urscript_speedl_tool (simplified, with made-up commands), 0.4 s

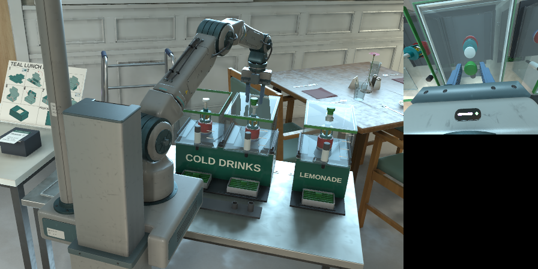R 222 569 1568, -1 100 0, 96 1 -27, 42. Base. Camera 1620, 1 42 91, 100 -3 0

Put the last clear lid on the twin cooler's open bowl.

speedl(in_tool([-0.010, -0.022, -0.068, 0.00, 0.00, 0.00]), a=5)
rq_move(158)
set_base([0.000, 0.000, 0.000])
